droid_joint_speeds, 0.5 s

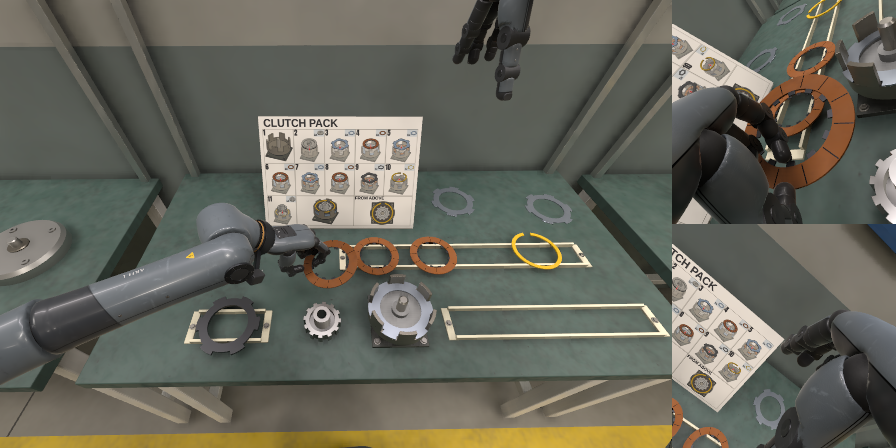R joints 76 87 -36 123 88 -92 55, 520 -229 485, 0 0 -100, 100 0 0, 96, tips 17 -13 122, 29 106 123, 6 107 125, -18 107 121. L joints 35 55 -56 121 59 -43 7, 493 27 96, 0 -17 -99, -50 85 -14, 8, tips 16 -28 109, 25 -60 110, 6 -45 64, -14 -43 57. Torso joints 739. Base. Camera 129 -6 632, 67 -5 -74, -7 -100 0

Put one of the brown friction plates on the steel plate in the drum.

[0.00, 0.00, 0.00, 0.00, 0.00, 0.00, 0.00, 0.00, 0.000, 0.000, 0.000, 0.000, 0.000, 0.000, 0.000, 0.000, 0.000, 0.000, 0.000, 0.000, -0.08, -0.40, -0.15, 0.11, -0.44, -0.02, 0.26, 1.00, 0.000, 0.000, 0.000, 0.000, 0.000, 0.000, 0.000, 0.000, 0.000, 0.000, 0.000, 0.000, 0.000, 0.000, 0.000, 0.000]
